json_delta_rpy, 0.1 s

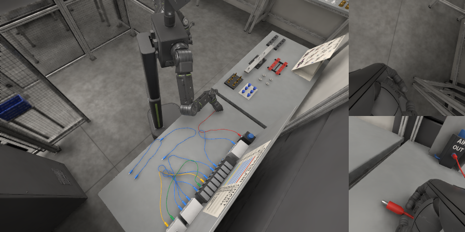R 395 -333 2, 32 15 -94, 41 -91 0, 6, tips 15 26 90, 15 52 91, 5 37 62, -8 34 55, -18 33 50. L 374 344 135, 9 -93 -36, -29 -37 88, 9, tips 14 -24 90, 15 -55 91, 6 -36 62, -8 -34 55, -18 -33 50. Base. Camera -190 -877 1160, 15 44 -89, 96 -28 2

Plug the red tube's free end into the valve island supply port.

{"right": {"position": {"x": -0.2, "y": 0.1, "z": -0.8}, "index": {"index_x": 0.3, "index_y": 1.1, "index_z": 1.0}}}
